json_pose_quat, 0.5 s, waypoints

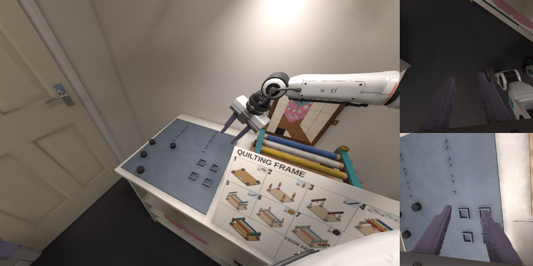R 523 -269 189, 32 25 -91, -82 -42 -40, 50. L 320 360 202, 0 0 -100, -7 -100 0, 37. Base. Head -17 40. Camera 151 -25 563, 73 -23 -64, -30 -96 0
{"right": {"position": [0.523, -0.269, 0.189], "rotation": [0.195, -0.839, 0.503, -0.074], "gripper": 0.050}, "left": {"position": [0.320, 0.360, 0.202], "rotation": [0.001, 0.999, -0.037, 0.001], "gripper": 0.037}, "base": [0.000, 0.000, 0.000], "head": [-0.300, 0.700]}

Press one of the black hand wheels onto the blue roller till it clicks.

{"right": {"position": [0.554, -0.133, 0.181], "rotation": [0.213, -0.933, 0.239, -0.162]}, "left": {"position": [0.319, 0.360, 0.202]}}
